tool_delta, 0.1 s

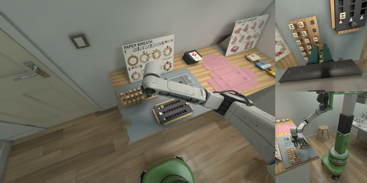R 66 542 278, 0 100 1, 34 1 -94, 17. Base. Head -20 61. Camera 670, 0 87 49, 100 0 0

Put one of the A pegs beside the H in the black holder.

R544538501499500500493 B500500500 E501500
